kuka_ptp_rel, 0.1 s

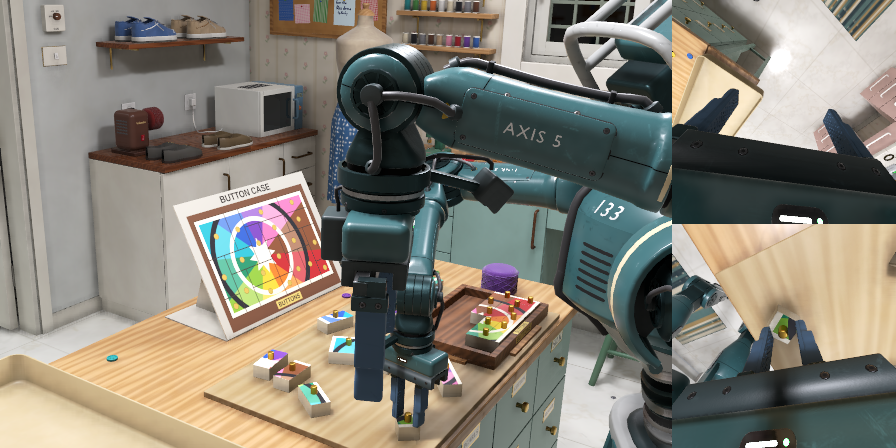R joints 86 29 -114 113 -104 69 31, 359 -90 910, 0 -1 -100, 84 -54 0, 30. L joints -4 122 18 91 123 -101 11, 372 451 1290, 0 0 -100, 0 100 0, 110. Torso joints 488. Base. Camera 328 1016 1569, 13 -95 -30, -99 -15 2

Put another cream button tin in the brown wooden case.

R: GRIP(0.5)
